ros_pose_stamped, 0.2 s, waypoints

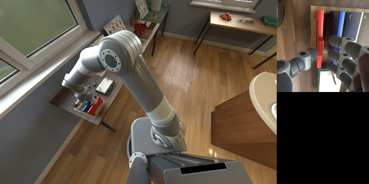R 363 508 923, 6 12 -99, 45 89 13, 20, tips 0 -23 176, 30 21 178, 0 21 178, -30 21 178. Base. Camera 8 151 1605, 51 -5 -86, -9 -100 0
pose: {position: {x: 0.3630, y: 0.5079, z: 0.9230}, orientation: {x: 0.231, y: 0.971, z: 0.064, w: 0.015}}
gripper: {position: 0.0204}
thumb: {thumb_x: 0.0000, thumb_y: -0.0230, thumb_z: 0.1757}
index: {index_x: 0.0303, index_y: 0.0205, index_z: 0.1783}
middle: {middle_x: 0.0000, middle_y: 0.0206, middle_z: 0.1780}
ring: {ring_x: -0.0303, ring_y: 0.0206, ring_z: 0.1777}
base: {forward: 0.0000, left: 0.0000, turn_left: 0.000}

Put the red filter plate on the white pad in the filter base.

pose: {position: {x: 0.3630, y: 0.5081, z: 0.9212}, orientation: {x: 0.231, y: 0.971, z: 0.060, w: 0.012}}
gripper: {position: 0.0199}
index: {index_x: 0.0303, index_y: 0.0203, index_z: 0.1776}
middle: {middle_x: 0.0000, middle_y: 0.0201, middle_z: 0.1780}
ring: {ring_x: -0.0303, ring_y: 0.0206, ring_z: 0.1776}
base: {forward: -0.0001, left: 0.0000, turn_left: 0.000}
